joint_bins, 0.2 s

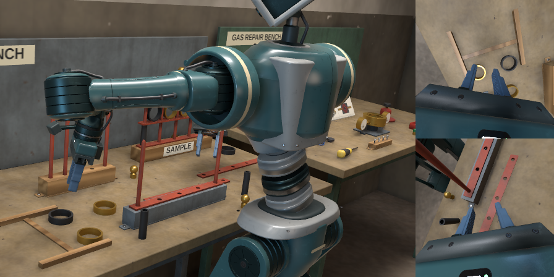R joints 67 50 -87 82 -64 80 -96, 418 -210 118, -38 50 -78, 85 52 -8, 46. L joints 86 76 -106 126 -114 79 114, 360 351 152, 11 18 -98, 87 -50 0, 34. Torso joints 436. Base. Camera -726 1133 700, 62 -73 -29, -73 -67 12

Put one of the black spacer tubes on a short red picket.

121 144 124 121 143 141 91 106 129 128 128 128 129 129 128 80 127 128 128 128
